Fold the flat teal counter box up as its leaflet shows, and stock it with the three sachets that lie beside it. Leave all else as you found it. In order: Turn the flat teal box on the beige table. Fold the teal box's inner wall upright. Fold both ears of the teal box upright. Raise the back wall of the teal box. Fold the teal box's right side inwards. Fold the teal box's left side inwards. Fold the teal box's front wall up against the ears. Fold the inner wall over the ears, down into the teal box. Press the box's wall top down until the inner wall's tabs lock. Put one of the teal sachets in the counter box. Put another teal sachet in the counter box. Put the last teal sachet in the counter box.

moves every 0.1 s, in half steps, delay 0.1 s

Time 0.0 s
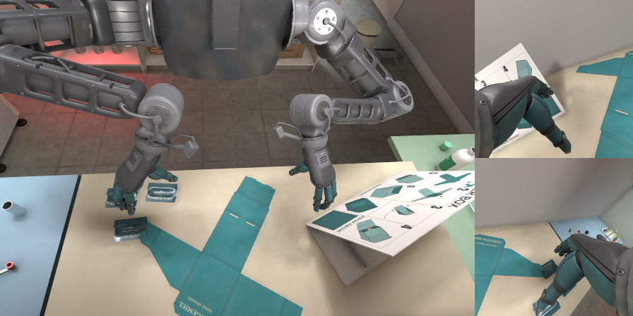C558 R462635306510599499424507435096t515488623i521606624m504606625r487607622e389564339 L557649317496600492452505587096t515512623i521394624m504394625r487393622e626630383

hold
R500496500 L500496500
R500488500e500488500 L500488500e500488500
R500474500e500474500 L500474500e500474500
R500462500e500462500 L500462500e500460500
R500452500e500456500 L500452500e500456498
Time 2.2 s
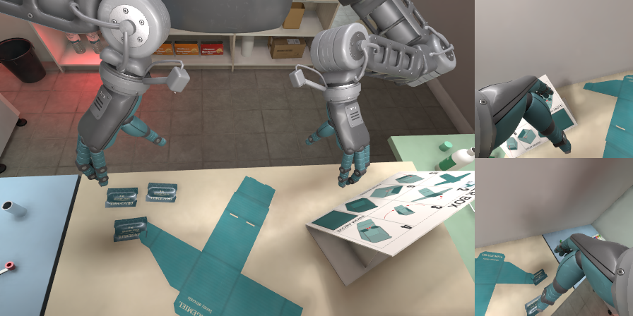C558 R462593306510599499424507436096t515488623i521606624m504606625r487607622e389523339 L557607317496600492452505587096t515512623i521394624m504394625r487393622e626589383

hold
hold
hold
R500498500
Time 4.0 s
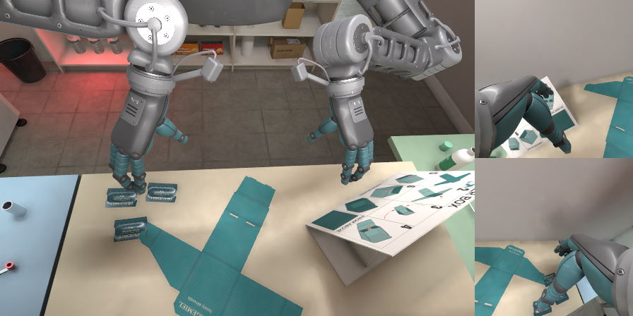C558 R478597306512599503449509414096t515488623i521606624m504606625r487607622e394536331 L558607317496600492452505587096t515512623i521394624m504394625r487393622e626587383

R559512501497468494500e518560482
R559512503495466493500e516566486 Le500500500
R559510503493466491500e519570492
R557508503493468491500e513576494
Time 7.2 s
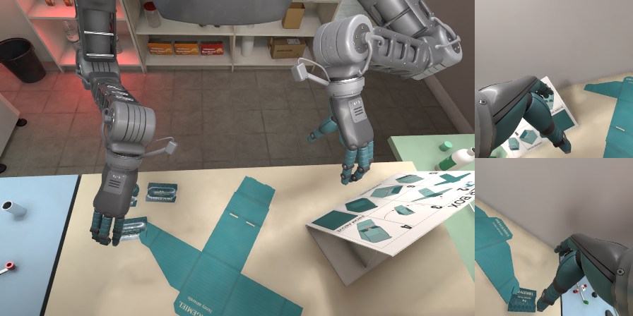C558 R446640295478597492485488402096t515488623i521606624m504606625r487607622e412625395 L558607317496600492452505587096t515512623i521394624m504394625r487393622e626587383

R479510509e502500514
R491506505
hold
hold
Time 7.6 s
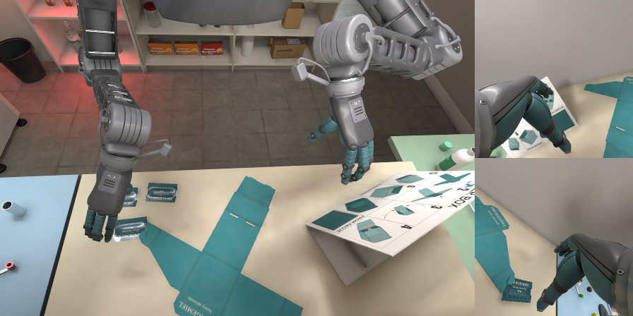C558 R442642297475597494484490402096t515488623i521606624m504606625r487607622e412625397 L558607317496600492452505587096t515512623i521394624m504394625r487393622e626587383

hold
R502504498t500505501i500495501m500495500r500495500 L497508492500502498500t500496501i500505501m500505500r500505500
R506510497 L494520483500504498500
R507516495t500505501i500493501m500495500r500495500 L488538465501508496500t500496501i500507501m500505500r500505500
R511522495t500505500m500495500r500495500 L482554450501510494500t500494500m500505500r500505500
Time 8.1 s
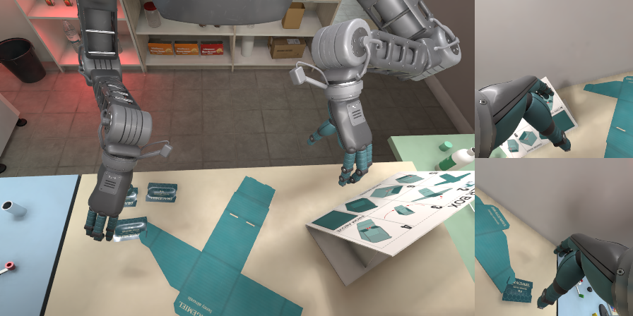C558 R443644297475597494484490402092t515493624i521599625m504601625r488601622e412625397 L556611314497600493454505589093t515508624i521401625m504399625r488398622e624589382

R513526492t500504501i500499500m500499500 L476568437501514490500t500495501i500501500m500501500
R515532492500500502500t500510501i500496500m500498500 L475576429499516490500t500489502i500505501m500502500
R517536492t500504501i500499500 L474580425499516490500t500496501i500502500m500502500
R521540491t500509501i500495501m500496500 L474582425501516490500t500491501i500505501m500504500e461520467
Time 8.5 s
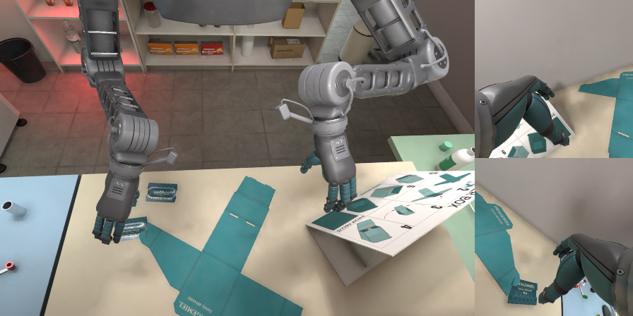C558 R446650295474596494483490402080t515501625i521595626m504598625r488598622e415626397 L552625300504600493464508593080t515498626i521405626m504402625r488402622e617595376

R523544489t500495499i500502500m500499500 L472582425501516490500t500486500i500507501m500505500e459518465
R521544489 L472582425499518490500t500503499i500499499m500501500e457518465
R519544490 L473582427499518490500t500511498i500495499m500498500e453518466
R519544492 L475580427499516490500
